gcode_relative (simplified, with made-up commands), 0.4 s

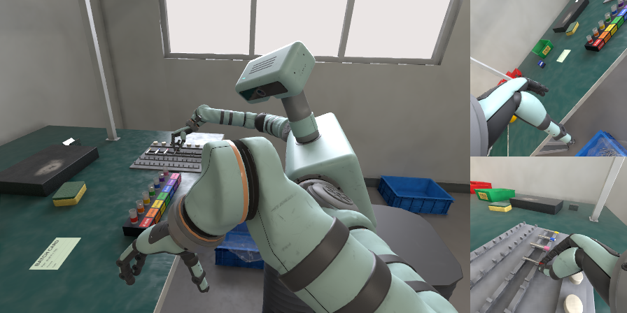R 673 -316 22, -7 64 -77, 99 10 0, 0, tips 13 32 104, 14 46 105, 5 37 58. L 355 433 194, 0 0 -100, -100 0 0, 81, tips 13 10 103, 18 -89 104, 3 -90 105. Base. Camera 224 648 494, 17 -88 -44, -98 -19 1

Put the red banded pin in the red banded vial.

T1 G91 G1 X-4.3 Y23.7 Z45.7 A-2.9 B-3.5 C3.6 S0.3
